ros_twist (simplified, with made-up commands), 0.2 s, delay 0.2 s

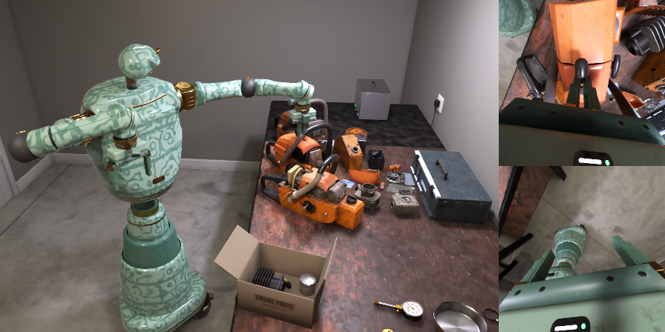R 400 -251 1214, 0 0 -100, 0 -100 0, 110. L 439 587 1086, 0 0 -100, 47 88 0, 8. Camera 1455 -810 1897, -60 63 -49, 72 69 -1

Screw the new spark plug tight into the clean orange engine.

right_twist: {linear: {x: 0.000, y: 0.000, z: 0.000}, angular: {x: 0.00, y: 0.00, z: 0.00}}
right_gripper: {position: 0.110}
left_twist: {linear: {x: 0.002, y: -0.001, z: 0.010}, angular: {x: 0.01, y: -0.02, z: 2.02}}
left_gripper: {position: 0.023}
